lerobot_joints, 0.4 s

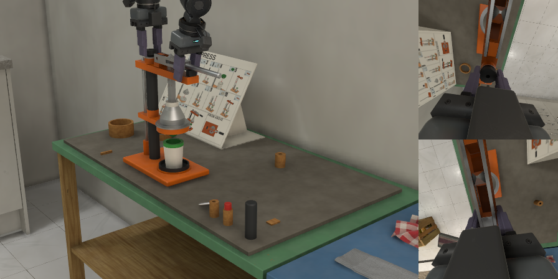R joints 86 36 -106 107 -59 -3 69, 435 -100 1094, 0 26 -97, 100 0 0, 38. L joints 103 17 -119 105 -63 5 85, 435 75 1134, 1 1 -100, -100 3 -1, 37. Torso joints 644. Base. Camera -472 -1411 1467, 57 75 -33, 80 -60 -1
{"right_j1.pos": 86.0, "right_j2.pos": 36.4, "right_j3.pos": -106.2, "right_j4.pos": 107.2, "right_j5.pos": -59.0, "right_j6.pos": -3.4, "right_j7.pos": 68.5, "right_grip.pos": 40, "left_j1.pos": 102.9, "left_j2.pos": 17.4, "left_j3.pos": -118.8, "left_j4.pos": 105.4, "left_j5.pos": -63.3, "left_j6.pos": 5.2, "left_j7.pos": 84.7, "left_grip.pos": 39, "t1.pos": 643.7, "forward.pos": 0.0, "left.pos": 0.0, "turn_left.pos": 0.0}

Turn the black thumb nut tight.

{"right_j1.pos": 86.2, "right_j2.pos": 36.8, "right_j3.pos": -106.0, "right_j4.pos": 107.5, "right_j5.pos": -59.0, "right_j6.pos": -3.1, "right_j7.pos": 68.4, "right_grip.pos": 30, "left_j1.pos": 108.2, "left_j2.pos": 14.3, "left_j3.pos": -125.6, "left_j4.pos": 106.1, "left_j5.pos": -56.1, "left_j6.pos": 8.7, "left_j7.pos": 35.8, "left_grip.pos": 29, "t1.pos": 642.9, "forward.pos": 0.2, "left.pos": 0.0, "turn_left.pos": 0.0}
